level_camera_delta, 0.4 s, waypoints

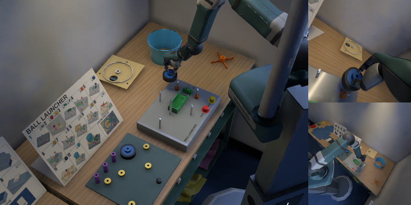R 82 1245 1340, -2 100 -3, -68 1 74, 11, tips 16 28 124, 16 64 125, 6 45 62. Base. Camera 2249, 0 74 68, 100 0 0

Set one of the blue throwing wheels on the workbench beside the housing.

R421560517500492501489t502519494i503482494 B500500500
